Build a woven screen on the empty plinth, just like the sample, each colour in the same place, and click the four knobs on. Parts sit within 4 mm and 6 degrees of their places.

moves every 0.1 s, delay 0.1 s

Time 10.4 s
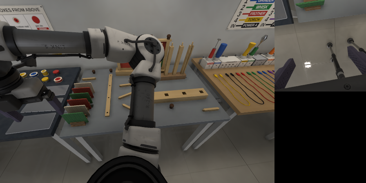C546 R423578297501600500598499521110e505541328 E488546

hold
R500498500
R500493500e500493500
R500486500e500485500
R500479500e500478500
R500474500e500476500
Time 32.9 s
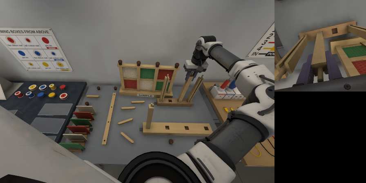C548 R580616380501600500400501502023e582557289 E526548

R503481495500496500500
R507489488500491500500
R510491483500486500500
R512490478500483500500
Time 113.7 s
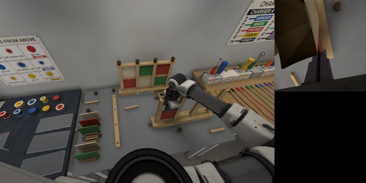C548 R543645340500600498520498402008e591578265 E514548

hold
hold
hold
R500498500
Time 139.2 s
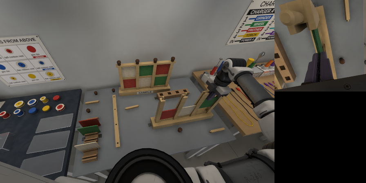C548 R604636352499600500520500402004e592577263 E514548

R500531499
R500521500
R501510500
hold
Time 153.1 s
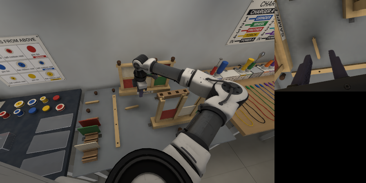C548 R498640367500600500527500404036e566574311 E514548

R471543504
R479545503500499500500
R487541502
R494532500
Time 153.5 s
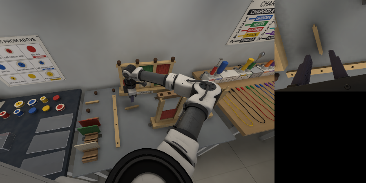C548 R487657369501600500527500404036e559583317 E514548

R498520500
hold
R500502500
hold
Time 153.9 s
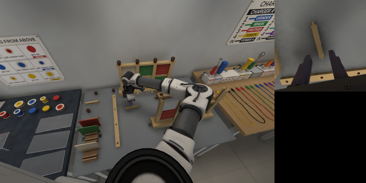C548 R486664369500600500528500404036e558585318 E514548

hold
Re498493502
Re497476504
R499500500
Re486456509
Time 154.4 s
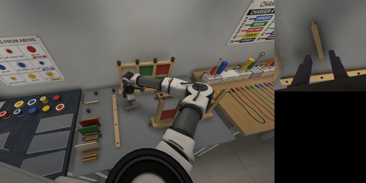C548 R486664369501600500528500404036e557579319 E514548

Re482448509
Re479447508
Re479462506
Re478464505
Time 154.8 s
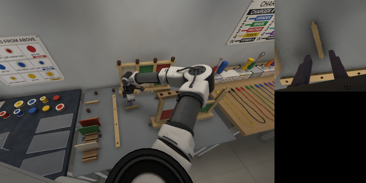C548 R486664369501600500527500404036e549561322 E514548

R500500500e476466504
Re481476503
hold
hold
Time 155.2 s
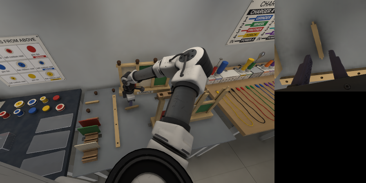C548 R486664369501600500527500404036e542551324 E514548

hold
R500506501e504510501
R501514502e509522502
R501524503e512534503
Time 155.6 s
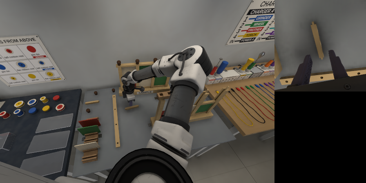C548 R486666369500600500527500404036e544555324 E514548

R501529503e508535504
R500530502
R501526501500500500500
R500520500
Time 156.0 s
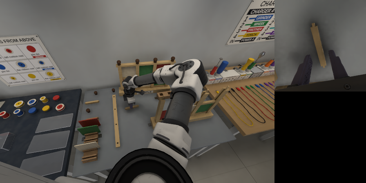C548 R487676370500600500527500404036e545566326 E514548

R500515499
hold
R500503500
hold
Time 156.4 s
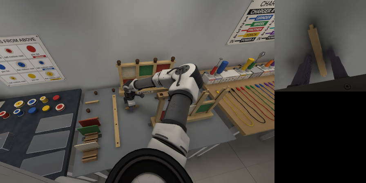C548 R487682370500600500527500404036e545569326 E514548

hold
hold
R500500500500500500464
hold
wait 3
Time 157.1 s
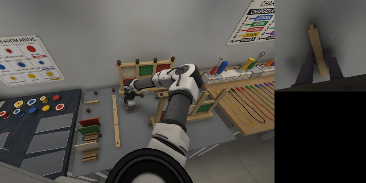C548 R487682370500600500527500404013e545569326 E514548

hold
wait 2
R500494500
R500484500
R503470501
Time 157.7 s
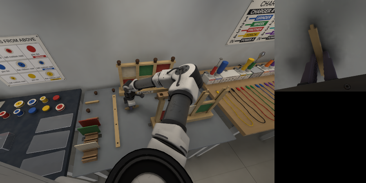C548 R487680370500600500527500404013e545567326 E514548

R508457501
R517450501500501500500
R527450501
R537455502e529478474
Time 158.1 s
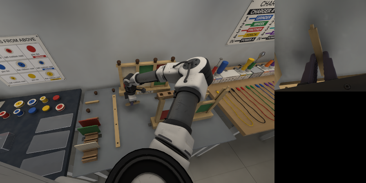C548 R491663370500600501526500404013e551555320 E514548

R545460503499501500500e533487471
R549465503e532490470
R550466503500501500500e531494469
R549465502500501500500e530497468
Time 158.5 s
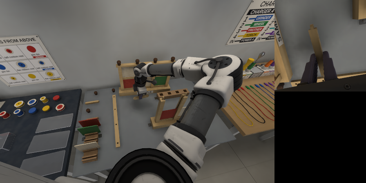C548 R509648371500600500526500403013e564551307 E514548

R549465499500502500500e527497468
R549465495e526500467
R549465492e524498466
R548466488500501500500e521495465
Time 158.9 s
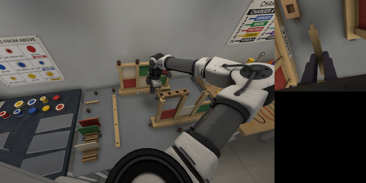C548 R528633370500600500524500403013e575550294 E514548

R547465486500502500500e520498464
R545465483e518499464
R544465480e515496464
R543465477499501499500e515500463
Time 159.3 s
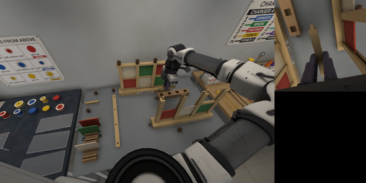C548 R546619364499600500522501403013e582549279 E514548

R543466474e513501463
R542467473500502500500
R541467474
R537473476
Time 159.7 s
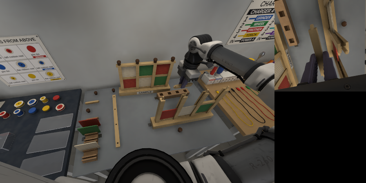C548 R563606354500600501521501402013e586547264 E514548

R530484480499501499500
R521498486
R512510493
R505513497
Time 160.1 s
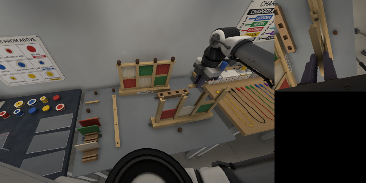C548 R574600347500600500520500402013e587547257 E514548

R502509499
hold
hold
hold
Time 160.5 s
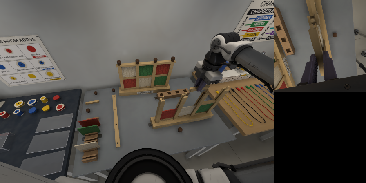C548 R575604346500600500520500402013e588548257 E514548

R499508500
R499517500
R499522500
R500521500
R500518500
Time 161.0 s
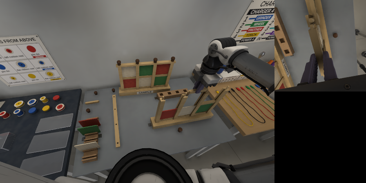C548 R575610346500600500520500402013e589551257 E514548

R500517500
R500521500
R500529500
R500538500
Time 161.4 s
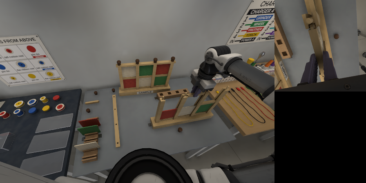C548 R575618346500600500520500402013e590555257 E514548

R499543500
R499544499
R500539500
R500530500500501500500
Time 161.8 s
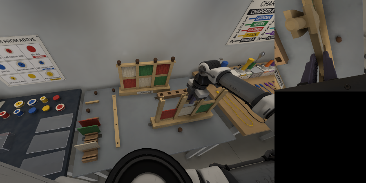C548 R575635346500600500520500402013e591563258 E514548

R500520500
R500509500500500500500
R500503500
hold
